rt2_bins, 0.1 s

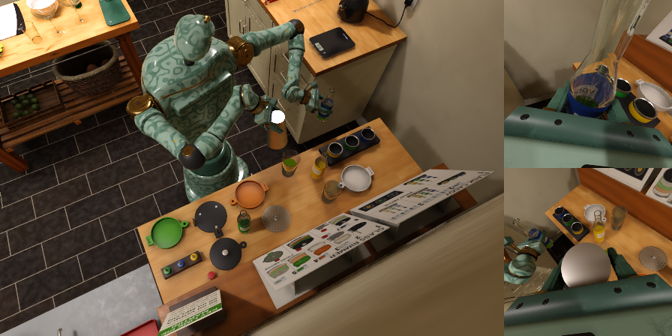R 407 157 344, 51 48 -72, 68 -74 -1, 70. L 409 507 142, 70 62 -34, 66 -75 -2, 57. Base. Camera 895 -412 1444, -33 29 -90, 66 76 0

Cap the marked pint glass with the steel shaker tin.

0 120 131 131 128 128 128 115 128 128 128 128 128 128 147 128 128 128
